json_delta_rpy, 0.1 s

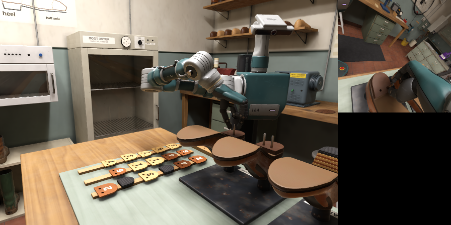R 421 -203 1010, 3 9 -100, 15 98 9, 5, tips 15 33 124, 15 61 125, 6 44 73, -10 41 65, -21 40 58. Base. Camera 1098 -396 1208, -97 -3 -23, -3 100 1

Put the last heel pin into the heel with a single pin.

{"arm": {"position": {"x": 0.0, "y": -0.1, "z": 9.0}, "grip": 0.06}}
